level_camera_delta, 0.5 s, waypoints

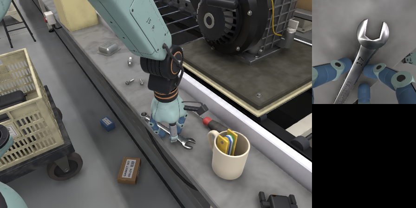R 8 507 465, 5 100 3, -75 6 -66, 25, tips 0 -27 147, 7 4 147, -23 13 146. Camera 521, -5 64 77, 100 7 0

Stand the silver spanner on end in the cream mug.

R500502500500500500476t500507498i494496496m506496498
